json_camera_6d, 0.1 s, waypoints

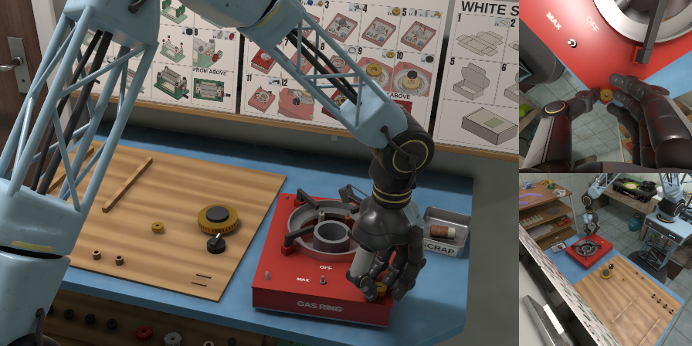R 204 188 1122, 0 84 54, 79 -33 52, 20, tips 0 -21 175, 30 14 177, 0 22 179, -30 14 177. Camera 857, 0 -84 -55
{"arm": {"position": [0.204, 0.188, 1.122], "rotation": [-0.611, -0.431, 0.664, 0.792, -0.328, 0.516], "gripper": 0.020, "thumb": [0.000, -0.021, 0.175], "index": [0.030, 0.014, 0.177], "middle": [0.000, 0.022, 0.179], "ring": [-0.030, 0.014, 0.177]}}

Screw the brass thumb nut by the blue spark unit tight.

{"arm": {"position": [0.204, 0.188, 1.122], "rotation": [-0.024, -0.542, 0.840, 1.000, -0.008, 0.023], "gripper": 0.004, "thumb": [0.000, -0.019, 0.175], "index": [0.030, 0.016, 0.177], "middle": [0.000, 0.018, 0.177], "ring": [-0.030, 0.016, 0.177]}}
